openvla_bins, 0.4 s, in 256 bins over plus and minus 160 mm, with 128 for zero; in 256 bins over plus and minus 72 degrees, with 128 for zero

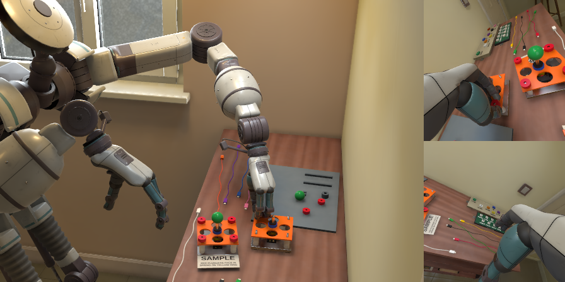R -177 162 1322, -1 89 45, 92 19 -35, 119, tips 21 -14 152, 30 130 154, 6 130 155. L 146 216 1771, 0 90 44, -32 -42 85, 12, tips 25 -42 152, 34 -75 154, 9 -73 153. Base. Camera 1059, 1 -89 -45

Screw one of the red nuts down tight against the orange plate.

128 128 128 128 128 128 255 128 128 128 128 128 128 128 128 128 128 127 128 128 140 135 0 128 128 128 128 128 128 128 128 128 128 128 128
